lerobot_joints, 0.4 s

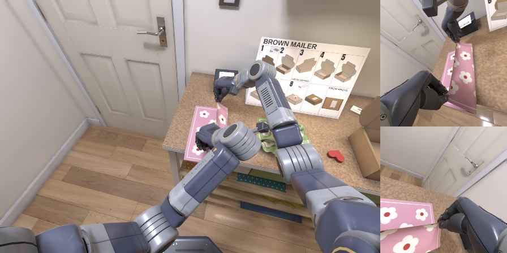R joints 14 58 -28 47 52 -67 -42, 689 -128 884, 7 8 -99, 69 71 11, 0, tips 11 42 125, 21 49 125, 3 52 128, -12 45 120, -28 49 110. L joints -52 35 0 85 -39 -105 61, 446 -77 885, 3 2 -100, -91 -41 -3, 0, tips 14 -44 123, 20 -54 127, 4 -52 126, -12 -47 122, -28 -49 109. Torso joints 558. Base. Head 0 51. Camera 110 -1 1414, 63 0 -78, 0 -100 0
{"right_j1.pos": 13.7, "right_j2.pos": 57.7, "right_j3.pos": -27.6, "right_j4.pos": 47.4, "right_j5.pos": 51.7, "right_j6.pos": -67.5, "right_j7.pos": -42.4, "right_grip.pos": 0, "right_thumb_x.pos": 11.4, "right_thumb_y.pos": 42.4, "right_thumb_z.pos": 125.4, "right_index_x.pos": 21.5, "right_index_y.pos": 48.9, "right_index_z.pos": 125.2, "right_middle_x.pos": 2.6, "right_middle_y.pos": 52.0, "right_middle_z.pos": 127.8, "right_ring_x.pos": -12.2, "right_ring_y.pos": 45.4, "right_ring_z.pos": 120.2, "right_little_x.pos": -27.7, "right_little_y.pos": 49.0, "right_little_z.pos": 109.6, "left_j1.pos": -52.5, "left_j2.pos": 35.1, "left_j3.pos": -0.1, "left_j4.pos": 84.9, "left_j5.pos": -39.4, "left_j6.pos": -105.4, "left_j7.pos": 61.1, "left_grip.pos": 0, "left_thumb_x.pos": 14.0, "left_thumb_y.pos": -44.3, "left_thumb_z.pos": 123.5, "left_index_x.pos": 20.2, "left_index_y.pos": -53.9, "left_index_z.pos": 126.5, "left_middle_x.pos": 3.6, "left_middle_y.pos": -52.1, "left_middle_z.pos": 125.9, "left_ring_x.pos": -12.5, "left_ring_y.pos": -46.9, "left_ring_z.pos": 122.0, "left_little_x.pos": -27.8, "left_little_y.pos": -48.7, "left_little_z.pos": 109.4, "t1.pos": 558.2, "forward.pos": 0.0, "left.pos": 0.0, "turn_left.pos": 0.0, "pan.pos": 0.0, "tilt.pos": 51.1}

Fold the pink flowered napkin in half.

{"right_j1.pos": 1.4, "right_j2.pos": 65.0, "right_j3.pos": -29.4, "right_j4.pos": 27.7, "right_j5.pos": 49.5, "right_j6.pos": -61.1, "right_j7.pos": -42.2, "right_grip.pos": 0, "right_thumb_x.pos": 16.6, "right_thumb_y.pos": 64.5, "right_thumb_z.pos": 117.9, "right_index_x.pos": 20.0, "right_index_y.pos": 37.5, "right_index_z.pos": 119.9, "right_middle_x.pos": 4.7, "right_middle_y.pos": 43.1, "right_middle_z.pos": 122.7, "right_ring_x.pos": -12.2, "right_ring_y.pos": 45.4, "right_ring_z.pos": 120.2, "right_little_x.pos": -27.7, "right_little_y.pos": 49.0, "right_little_z.pos": 109.6, "left_j1.pos": -46.0, "left_j2.pos": 31.3, "left_j3.pos": 7.4, "left_j4.pos": 85.9, "left_j5.pos": -30.8, "left_j6.pos": -104.5, "left_j7.pos": 58.4, "left_grip.pos": 0, "left_thumb_x.pos": 16.7, "left_thumb_y.pos": -60.1, "left_thumb_z.pos": 117.0, "left_index_x.pos": 19.6, "left_index_y.pos": -39.6, "left_index_z.pos": 121.0, "left_middle_x.pos": 3.9, "left_middle_y.pos": -45.8, "left_middle_z.pos": 122.9, "left_ring_x.pos": -12.4, "left_ring_y.pos": -47.6, "left_ring_z.pos": 122.0, "left_little_x.pos": -27.7, "left_little_y.pos": -48.7, "left_little_z.pos": 109.4, "t1.pos": 558.3, "forward.pos": 0.0, "left.pos": -0.1, "turn_left.pos": 0.0, "pan.pos": 0.0, "tilt.pos": 50.9}
